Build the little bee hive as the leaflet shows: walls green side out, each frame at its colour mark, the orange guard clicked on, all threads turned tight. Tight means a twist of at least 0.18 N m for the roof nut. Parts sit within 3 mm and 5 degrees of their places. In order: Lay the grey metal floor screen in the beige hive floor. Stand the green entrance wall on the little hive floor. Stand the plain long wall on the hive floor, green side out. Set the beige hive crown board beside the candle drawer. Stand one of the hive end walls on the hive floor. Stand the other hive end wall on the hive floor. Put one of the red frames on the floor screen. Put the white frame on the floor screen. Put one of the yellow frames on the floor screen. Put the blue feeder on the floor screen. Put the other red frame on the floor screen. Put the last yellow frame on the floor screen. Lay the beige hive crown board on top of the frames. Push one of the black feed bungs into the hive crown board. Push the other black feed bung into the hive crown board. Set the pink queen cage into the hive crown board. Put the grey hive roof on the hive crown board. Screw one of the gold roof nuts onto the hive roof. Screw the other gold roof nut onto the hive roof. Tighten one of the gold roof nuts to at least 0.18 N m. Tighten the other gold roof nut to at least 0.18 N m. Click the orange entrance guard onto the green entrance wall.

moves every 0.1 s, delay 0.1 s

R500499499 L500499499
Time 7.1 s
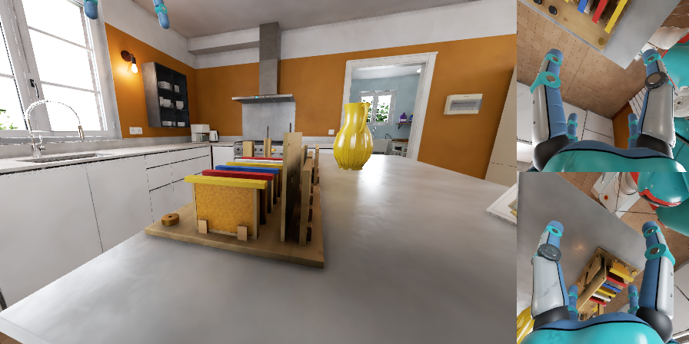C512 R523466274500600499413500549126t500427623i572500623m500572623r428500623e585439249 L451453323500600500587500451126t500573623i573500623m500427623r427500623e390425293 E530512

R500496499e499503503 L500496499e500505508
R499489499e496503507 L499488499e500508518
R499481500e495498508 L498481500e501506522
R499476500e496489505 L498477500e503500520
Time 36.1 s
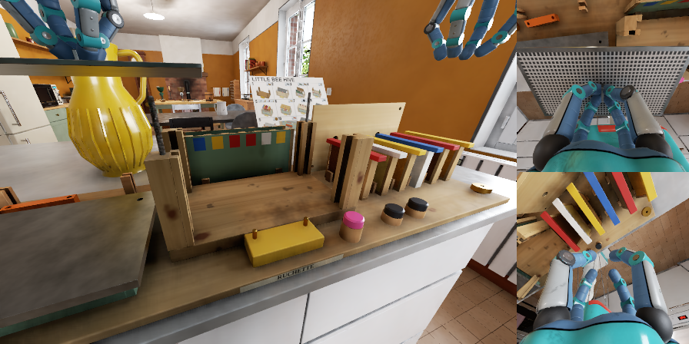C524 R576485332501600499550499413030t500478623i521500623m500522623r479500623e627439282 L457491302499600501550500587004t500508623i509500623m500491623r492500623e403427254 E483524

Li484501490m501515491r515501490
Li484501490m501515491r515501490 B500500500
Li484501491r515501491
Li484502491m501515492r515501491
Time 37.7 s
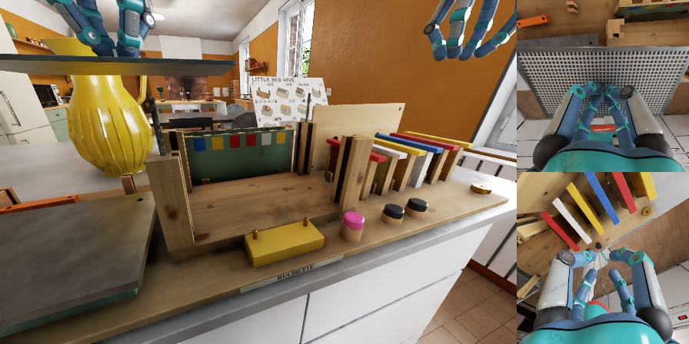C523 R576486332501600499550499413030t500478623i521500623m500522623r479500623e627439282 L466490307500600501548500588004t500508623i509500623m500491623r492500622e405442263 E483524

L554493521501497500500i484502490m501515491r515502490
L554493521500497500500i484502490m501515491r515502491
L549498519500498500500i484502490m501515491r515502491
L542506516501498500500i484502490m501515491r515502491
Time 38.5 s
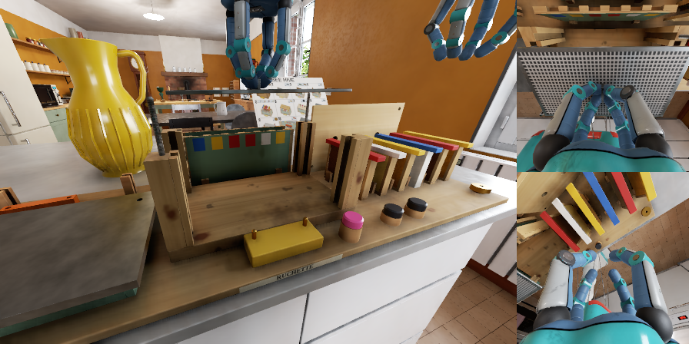C523 R576486332501600499550499413030t500478623i521500623m500522623r479500623e627439282 L499498321499600501544499590003t500508623i509500623m500491623r492500622e446448272 E483524

L500526500500499500500i484502490m501515491r515502491
L501514498i484502490m501515491r515502491
L500504499i484503490m501515491r515502491
L500500499i484503490m501515491r515503491
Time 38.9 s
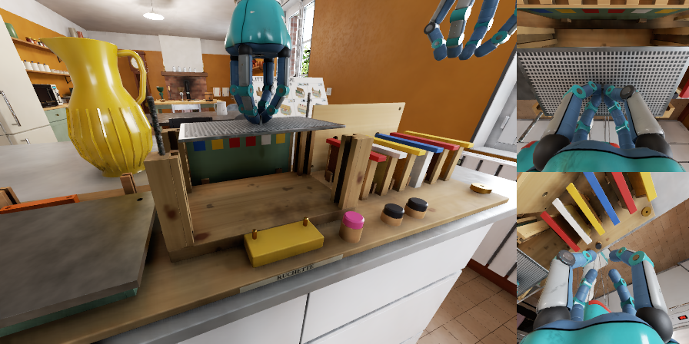C523 R576485332501600499550499413030t500478623i521500623m500522623r479500623e627439282 L500508321499600501543499590003t500508623i509500623m500491623r492500622e445456274 E483524

Li484503490m501515491r515503491
Li484503490m501515491r515503491
Li484503490m501515491r515503491
Li484503490m501514491r515503491
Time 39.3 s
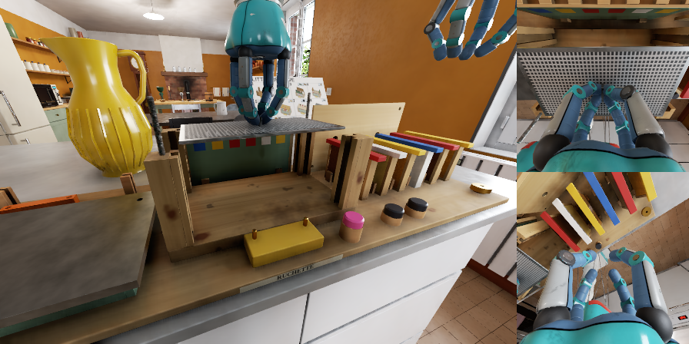C524 R576485332501600499550499413030t500478623i521500623m500522623r479500623e627439282 L500508321499600501543499590003t500508623i509500623m500491623r492500622e445456274 E483524

Li484503490m501514491r515503491
Li484503490m501514491r515503491
L500499499i484503490m501514492r515503491
L500500499501501500500i484503490m501514492r515503491
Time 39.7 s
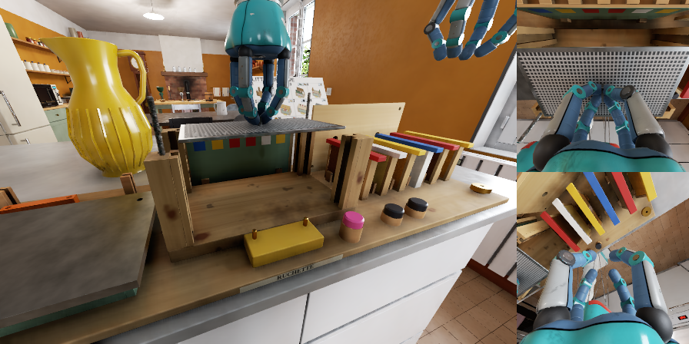C524 R576485332501600499550499413030t500478623i521500623m500522623r479500623e627439282 L500508321499600501543499590004t500508623i509500623m500491623r492500622e445456274 E483524

L501502500502501501500i484503490m501514492r515503491
L501503500i484503490m501514492r515503491
L501504499501501501500i484503490m501514492r515503491
L500505499i484503490m501514492r515503491
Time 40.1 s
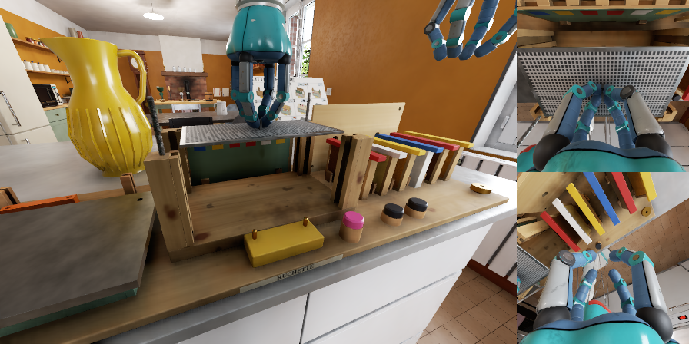C524 R576485332501600499550499413030t500478623i521500623m500522623r479500623e627439282 L500509322498600503544498590004t500508623i509500623m500491623r492500622e445456274 E483524

L500504499i484503490m501514492r515503491
Li484503490m501514492r515503491
Li484503490m501514492r515503491
Li484503490m501514492r515503491
Li484503490m501514492r515503491
Li484503490m501514492r515503491
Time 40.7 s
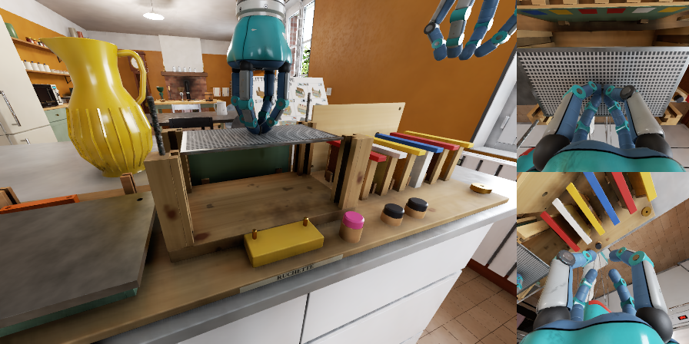C524 R576485332501600499550499413030t500478623i521500623m500522623r479500623e627439282 L500511322498600503545498590004t500508623i509500623m500491623r492500622e445457274 E483524

Li484503490m501514492r515503491
Li484503490m501514492r515503491
Li484503490m501514492r515503491
L500499499i484503490m501514492r515503491
L500501499t500488493i484503490m501514492r515503491
L500504499i484503490m501514492r515503491
L500513500i484503490m501514492r515503491
L500524500i484503490m501514492r515503491
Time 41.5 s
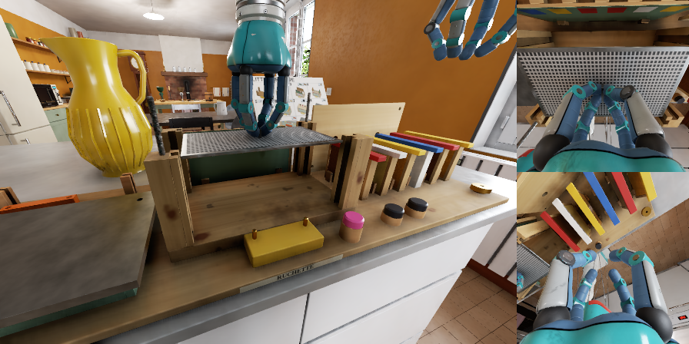C523 R576485332501600499550499413030t500478623i521500623m500522623r479500623e627439282 L500513322498600503544498590004t500508623i509500623m500491623r492500622e444458274 E483524

L500533499500499500500i484503490m501514492r515503491
L500537499i484503490m501514492r514503491
L500536500i484503490m501514492r514503491
L501531500501500500500i484503490m501513492r514503491
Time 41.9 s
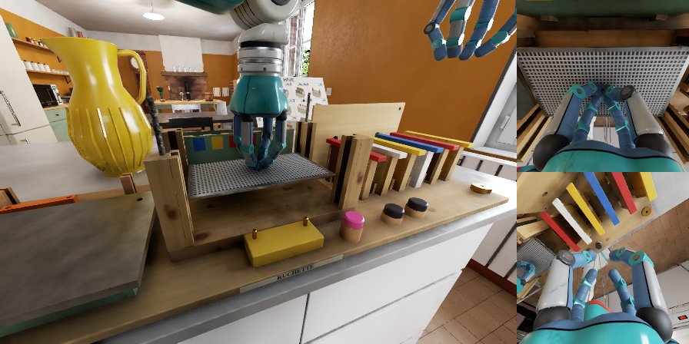C524 R576485332501600499550499413030t500478623i521500623m500522623r479500623e627439282 L499528322498600503544498590004t500508623i509500623m500491623r492500622e444465275 E483524

L500522500i484503490m501513492r514503491
L500511499i484503490m501513493r514503491
L500503499i484503490m501513493r514503492
Li484503490m501513493r514503492
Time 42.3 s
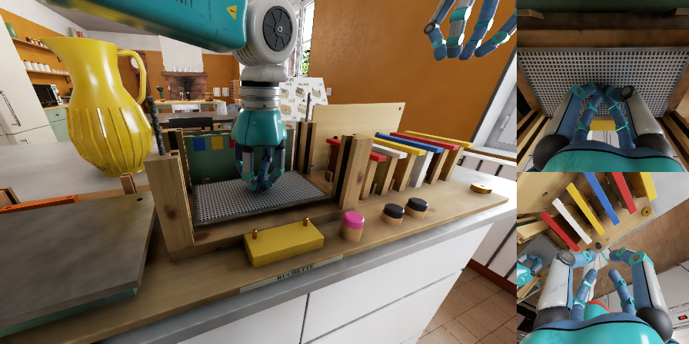C524 R576485332501600499550499413030t500478623i521500623m500522623r479500623e627439282 L500537322498600504544497590004t500508623i509500623m500491623r492500622e445471275 E483524

Li484503490m501514493r514503492
Li484503490m501514493r514503491
Li484503490m501514492r514503491
Li484503490m501514492r514503491
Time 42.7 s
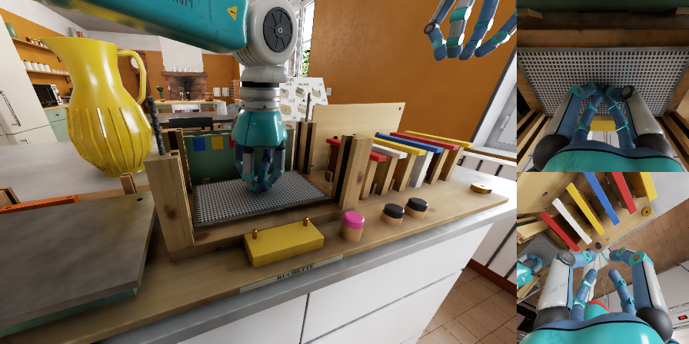C524 R576485332501600499550499413030t500478623i521500623m500522623r479500623e627439282 L500537322498600504544497590004t500508623i509500623m500491623r492500622e445471275 E483524

Li484503490m501514492r514503491
Li484503490m501513492r514504491
Li484503490m501513492r514504491
L500500499499500500500i484504490m501513492r514504491
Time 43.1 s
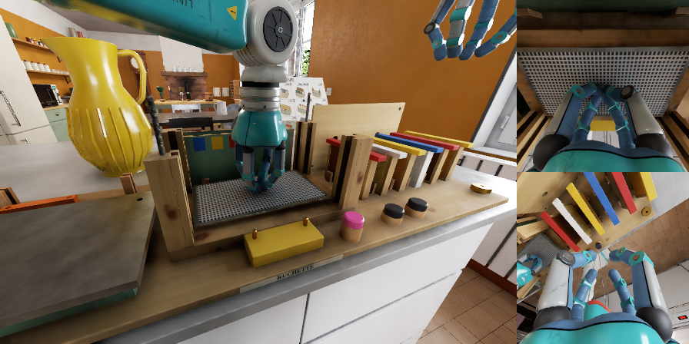C524 R576485332501600499550499413030t500478623i521500623m500522623r479500623e627439282 L500537322498600504544497590004t500508623i509500623m500491623r492500622e445471275 E483524

L501502498i484504490m501513493r514504492
L501503498499500500500i484504490m501513493r514504492
L500502498i484504490m501513493r514504492
L500501499i484504490m501513493r514504492
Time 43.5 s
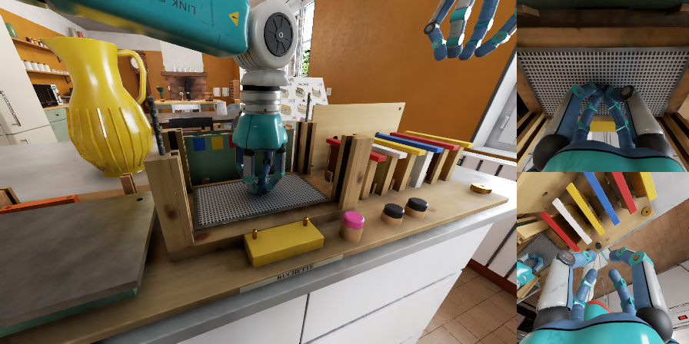C524 R576485332501600499550499413030t500478623i521500623m500522623r479500623e627439282 L500538322498600503544499590004t500508623i509500623m500491623r492500622e446472275 E483524

Li484504490m501513493r514504492
Li484504490m501513493r514504492
Li484504490m501513493r514504492
Lt500490494i486502492m501511494r512503493
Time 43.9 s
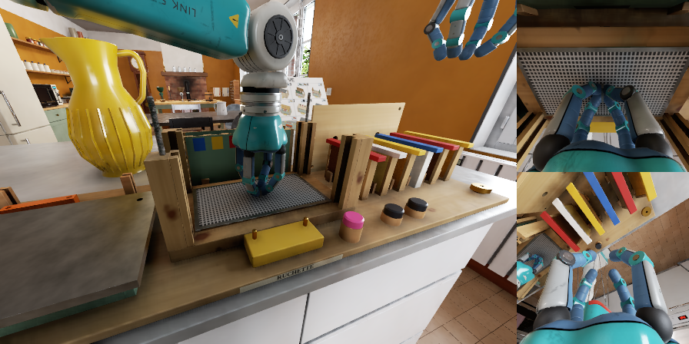C523 R576485332501600499550499413030t500478623i521500623m500522623r479500623e627439282 L500539322498600503544499590004t500508623i509500623m500491623r492500622e446472275 E483524

Lt500496498i494501497m500505498r505501497
Lt500501500i501500500m500499500r499500500
Lt500502500i502500500m500498500r498500500
Lt500503500i503500500m500497500r497500500
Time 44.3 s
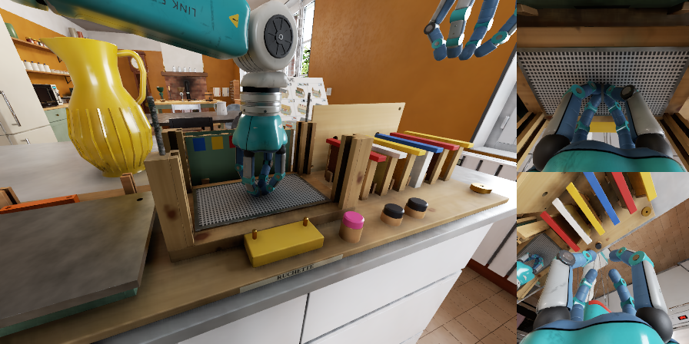C523 R576485332501600499550499413030t500478623i521500623m500522623r479500623e627439282 L500538322498600503544499590006t500509623i511500623m500489623r490500623e446472275 E483524

Lt500504500i504500500m500496500r496500500
Lt500511500i511500500m500489500r489500500
L500499499t500511500i511500500m500489500r489500500
Lt500508500i507500500m500493500r492500500
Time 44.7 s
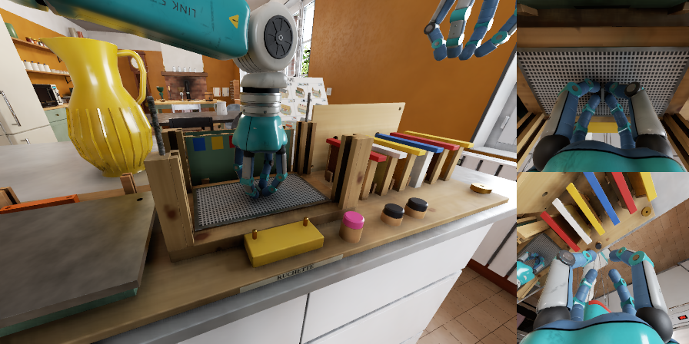C524 R576485332501600499550499413030t500478623i521500623m500522623r479500623e627439282 L500539322498600503544499590020t500516623i517500623m500483623r484500623e446472275 E483524

hold
hold
R497499500500499500500 L500493499
R492500500500498500500 L500485499
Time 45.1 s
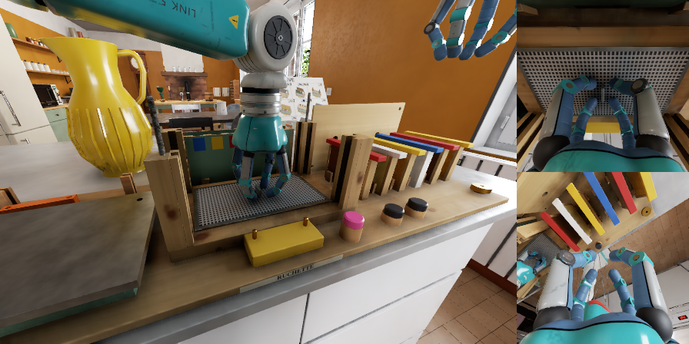C523 R575485332501600499550499413030t500478623i521500623m500522623r479500623e627439282 L500539322498600503544499590030t500522623i522500623m500478623r479500623e446472275 E483524

R479502503500496500500 L501469499
R463504506500493500500 L501452498
R450506508500490500500 L498447497
R442508509500488500500 L493450495500499500500
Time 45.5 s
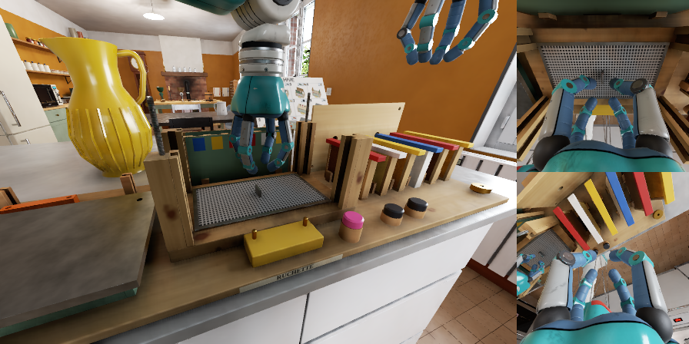C523 R564487334501600499557499418030t500478623i521500623m500522623r479500623e622438287 L500523321498600503544498590030t500522623i522500623m500478623r479500623e444465275 E483524

R439508510501487500500 L482460491500496500500
R439508510501487500500e452496530 L470472486500493500500
R439508510500487500500e450498526 L458478482500490500500
R438508510500488501500e447502524 L451479479500488499500
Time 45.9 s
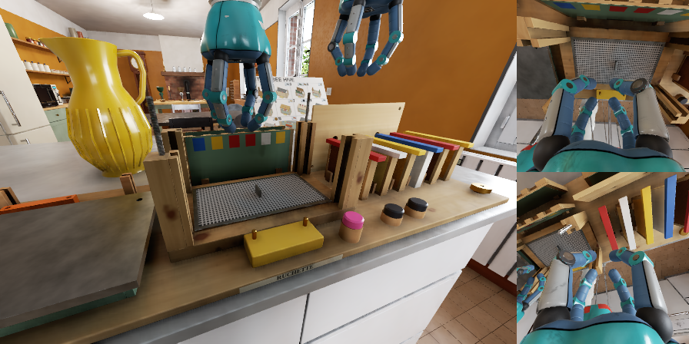C524 R537492339501600499572499430030t500478623i521500623m500522623r479500623e603436301 L490508317498600503537498593030t500522623i522500623m500478623r478500623e435455274 E483524

R439508509501488501500 L449478477499488499500
R439508509501487500500 L448477476499488500500
R441510510501487500500 L448478476500488500500
R443513510500488501500 L448478477500487500500
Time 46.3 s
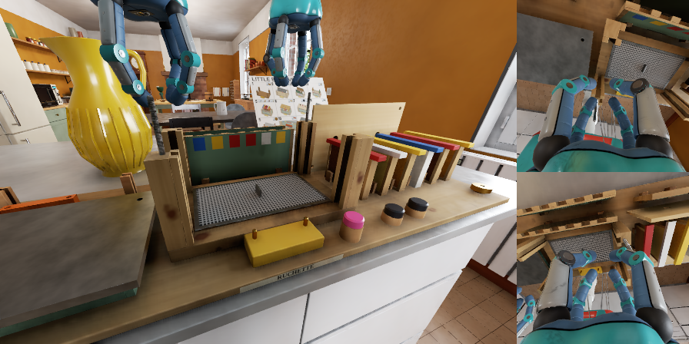C524 R511496343501600500584499445030t500478623i521500623m500522623r479500623e579438310 L468499307499600502519498598030t500522623i522500623m500478623r478500623e411449268 E483524

R453524507500491501500 L449478477499487500500
R466537505501493500500 L449478477499488500500
R482536503501496500500 L454480479500490500500
R493525501 L461482482500491500500
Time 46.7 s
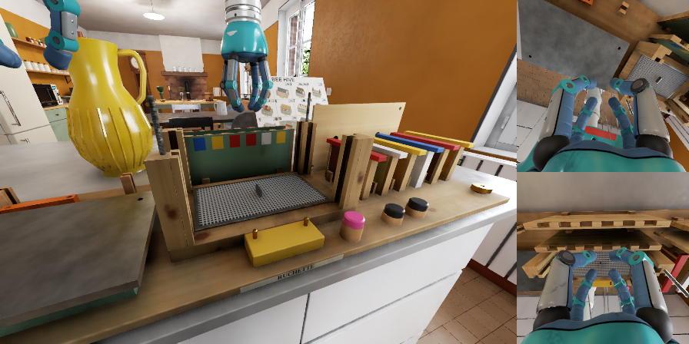C524 R492509346501600500590499457030t500478623i521500623m500522623r479500623e558447313 L446490297499600502500498600030t500522623i522500623m500478623r478500623e391444254 E483524

R499512500 L474487487500493500500
L486492492499496500500
hold
hold
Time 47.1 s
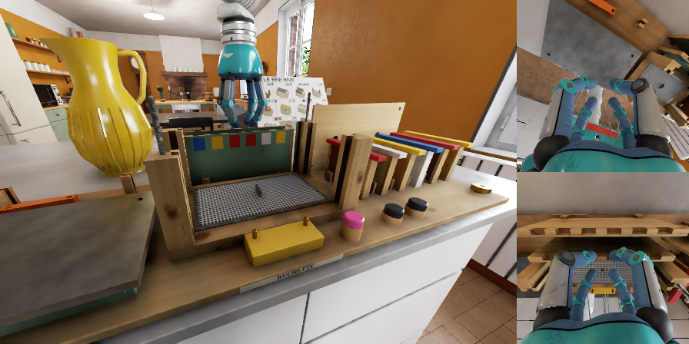C523 R491514346501600500590499457030t500478623i521500623m500522623r479500623e556451314 L435486293500600502492498600030t500522623i522500623m500478623r478500623e382442245 E483524

hold
L500499499
hold
hold
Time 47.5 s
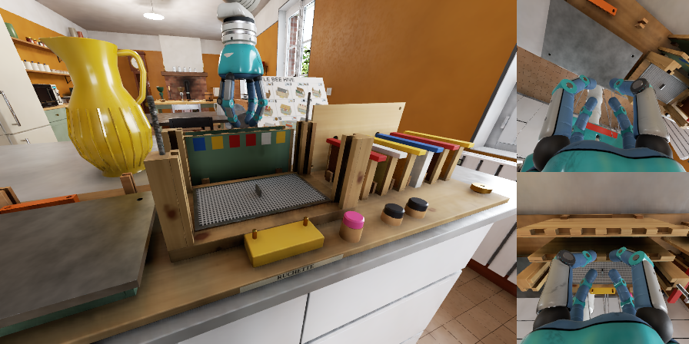C524 R491514346501600500590499457030t500478623i521500623m500522623r479500623e556451314 L435486293499600501492499600030t500522623i522500623m500478623r478500623e382442245 E483524

R500502499
R500507499
R500515498500499500500
R500520498
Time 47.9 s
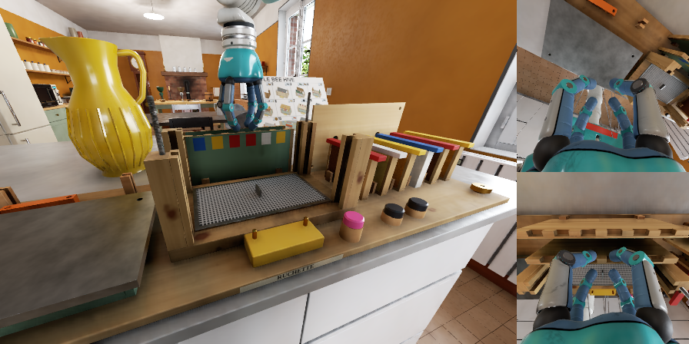C524 R491516346501600500590499457030t500478623i521500623m500522623r479500623e556452314 L435486293499600501492499600030t500522623i522500623m500478623r478500623e382442245 E483524

R500517499
R500510499
hold
hold
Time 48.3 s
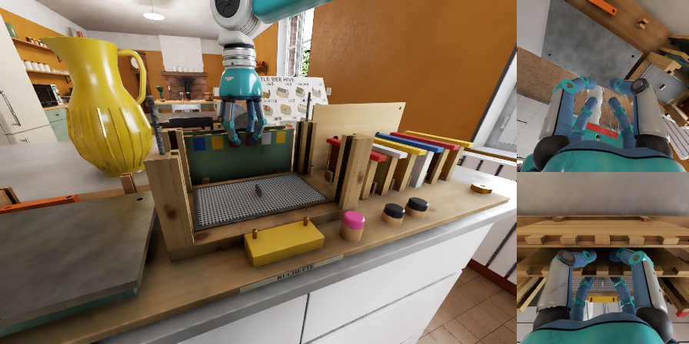C524 R491523346501600500591499458030t500478623i521500623m500522623r479500623e555456315 L435486293499600501492499600030t500522623i522500623m500478623r478500623e382442245 E483524

R500498499
hold
Rt500504500i496500500m500496500r504500500
Rt500505500i495500500m500495500r505500500
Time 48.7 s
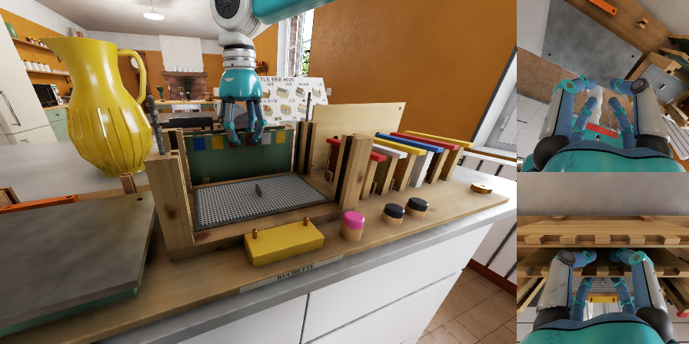C524 R491523346501600500591499458030t500478623i521500623m500522623r479500623e555456315 L435486293499600501492499600030t500522623i522500623m500478623r478500623e382442245 E483524

Rt500505500m500495500
Rt500505500i495500500m500494500r505500500
Rt500505500i495500500m500494500r505500500
Rt500505500i495500500m500494500r505500500
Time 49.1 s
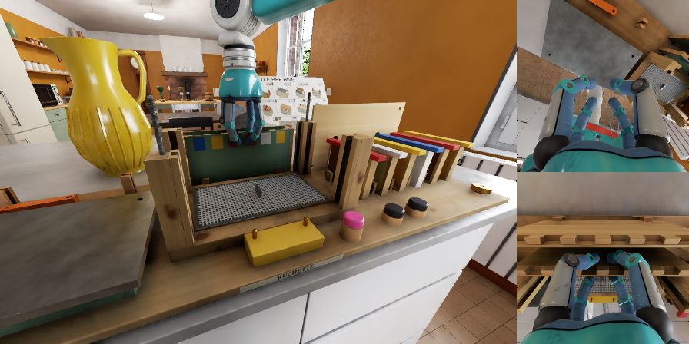C524 R491523346501600500591499458018t500485623i516500623m500516624r484500623e555456315 L435486293499600501492499600030t500522623i522500623m500478623r478500623e382442245 E483524

Rt500500499i494500500m500499500r501500500
Rt500510494i486500492m500484491r515500492
Rt500520487i473500480m500471479r528500480
Rt500526481i465500469m500463468r536500469
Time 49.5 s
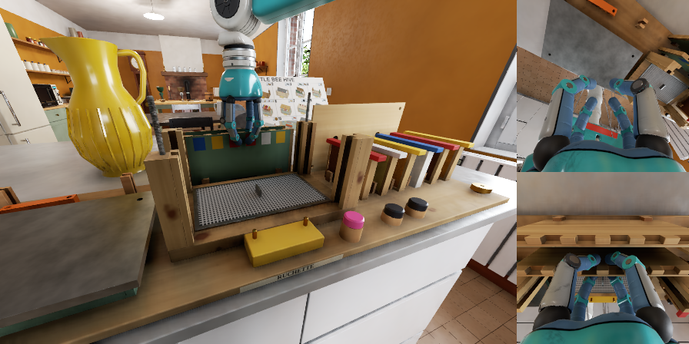C524 R491523346501600500591499458013t500487622i513500623m500514623r486500623e555456315 L435486293499600501492499600030t500522623i522500623m500478623r478500623e382442245 E483524

Rt500524483i467500471m500465470r534500471
R500494499i467500472
R500488500
R500474499
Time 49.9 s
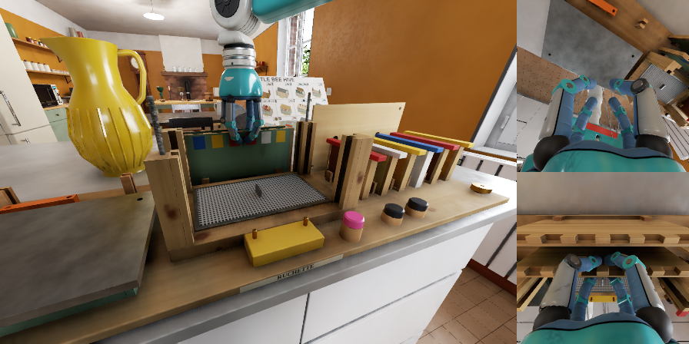C524 R491522346501600500591499458011t500489622i512500622m500513623r487500622e555456315 L435486293499600501492499600030t500522623i522500623m500478623r478500623e382442245 E483524

R500459499
R500446499
R500440498
R501437498e495470489
